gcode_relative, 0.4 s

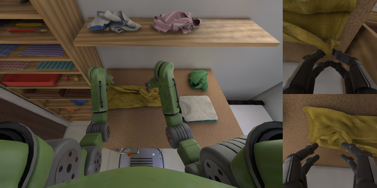R 528 -90 918, 29 6 -96, -19 98 0, 60, tips 18 -38 146, 18 38 147, -18 38 146, -18 -38 146. L 617 252 872, 48 5 -87, -12 99 -1, 0, tips 18 9 147, 18 -6 147, -18 -5 145, -18 5 144. Base. Head 0 57. Camera 105 1 1500, 54 0 -84, 0 -100 0

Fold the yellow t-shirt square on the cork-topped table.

T1 G91 G1 X0.3 Y-0.3 Z-0.2 A0.0 B0.0 C0.0 S59.9
T2 G91 G1 X10.3 Y-4.5 Z-17.5 A-0.1 B1.2 C0.0 S0.0
M100 (base) -0.3 0.0 0.0
